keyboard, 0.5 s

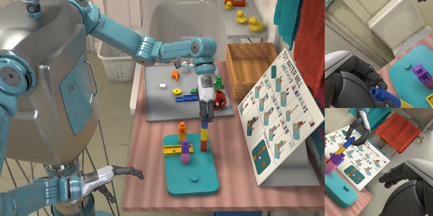R -138 831 755, 64 74 19, 71 -67 21, 96, tips 15 -12 123, 21 106 124, 4 106 125. L 108 761 992, 0 100 -3, -14 3 99, 18, tips 16 -31 124, 22 -64 125, 4 -64 125. Base. Camera 930, -2 59 81, 100 4 0

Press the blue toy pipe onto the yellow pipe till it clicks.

L> d4 r37 s20 i1 z5 thumb 0 3 0 index -1 -1 0 middle 0 -2 0
